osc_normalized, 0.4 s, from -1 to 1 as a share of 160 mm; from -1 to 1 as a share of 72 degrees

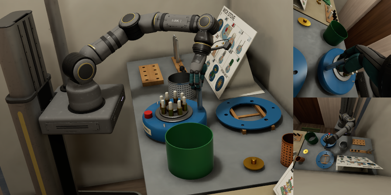R 507 -72 148, 1 0 -100, -48 -88 0, 10, tips 12 28 104, 20 51 105, 4 49 105. Base. Camera 541 -1245 734, -17 87 -46, 99 13 -10

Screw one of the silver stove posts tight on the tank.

[0.000, 0.000, 0.000, 0.003, 0.001, 0.014, 1.00, -0.009, -0.048, 0.023, 0.006, 0.023, 0.010, -0.006, 0.022, 0.012, 0.000, 0.000, 0.000]
